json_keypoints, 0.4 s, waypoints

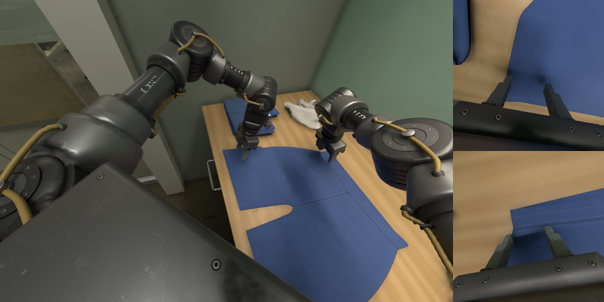R 700 -98 890, 24 -24 -94, -70 -71 0, 60. L 527 215 883, -12 13 -98, -71 -71 0, 59. Base. Head 32 52. Camera 115 40 1446, 53 32 -78, 52 -85 0
{"right": {"points": [671.4, -69.6, 1003.1, 728.4, -70.0, 890.2, 672.2, -126.7, 890.3]}, "left": {"points": [541.5, 199.7, 1001.3, 498.7, 187.0, 883.1, 554.5, 243.1, 883.4]}, "base": [0.0, 0.0, 0.000], "head": [0.550, 0.901]}

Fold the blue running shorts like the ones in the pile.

{"right": {"points": [668.6, -71.3, 985.5, 725.6, -71.7, 872.5, 669.5, -128.4, 872.6]}, "left": {"points": [540.1, 199.8, 984.3, 497.3, 187.1, 866.1, 553.1, 243.2, 866.4]}}
